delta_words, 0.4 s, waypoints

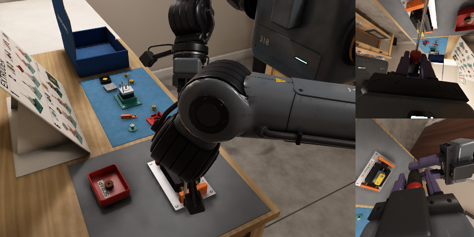R 18 365 461, -3 81 -59, -14 -59 -80, 50. L 18 389 442, 4 64 77, -100 0 5, 28. Base. Camera 595, 0 60 80, 100 0 0

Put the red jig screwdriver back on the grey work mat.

R left 6 up 63 away 61 L left 2 down 5 near 3 tipnear 2 cw 3 close 28
